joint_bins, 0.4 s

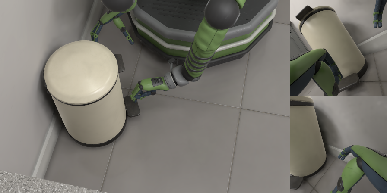R joints -5 95 -21 140 29 -87 82, 326 -286 159, 46 18 -87, 27 -96 -6, 118, tips 15 -28 141, 23 110 144, 6 110 144. L joints -12 104 -7 85 -41 -67 -13, 517 -159 82, 29 -51 -81, -40 70 -59, 0, tips 22 -48 91, 15 -41 143, 7 -33 81. Torso joints 37. Camera 1371 168 1706, -47 -16 -87, -23 97 -6

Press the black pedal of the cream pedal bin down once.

128 128 128 128 128 128 128 255 128 128 128 128 128 128 128 128 128 131 143 127 106 125 133 133 0 128 128 128 128 128 128 128 128 128 128
